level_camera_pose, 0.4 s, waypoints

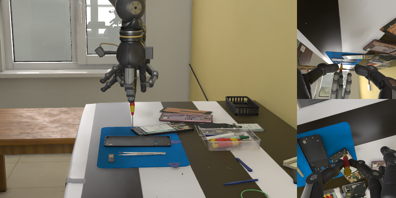R -44 251 1145, 1 100 7, 10 -7 99, 5, tips 0 -13 144, 23 78 145, 0 10 146, -23 78 145. L -36 266 1324, 4 70 -71, 100 0 6, 29, tips 0 25 129, 23 -102 129, 0 -22 131, -23 -103 129. Base. Camera 1051, 0 22 97, 100 0 0
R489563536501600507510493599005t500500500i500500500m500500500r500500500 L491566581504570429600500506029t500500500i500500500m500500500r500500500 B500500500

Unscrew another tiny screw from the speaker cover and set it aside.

R490563537494600504426493566000t500519491i500500499m500471483 Lt500501500r500501501
